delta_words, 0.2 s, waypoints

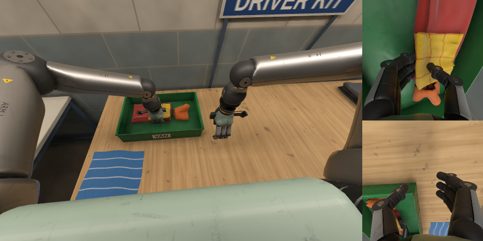R 180 517 308, 1 100 0, 9 0 -100, 59, tips 0 -39 145, 23 38 147, 0 38 146, -23 37 146. L -138 597 445, -4 93 37, -7 -37 93, 17, tips 0 18 145, 23 -17 146, 0 -17 146, -23 -16 146. Base. Head -5 55. Camera 658, 0 82 57, 100 0 0

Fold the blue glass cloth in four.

R away 1 open 1t500500500i500500500m500500500r500500500 L near 4 tipnear 8 open 8t500505500i500495500m500495500r500495500 B500500500 E500497
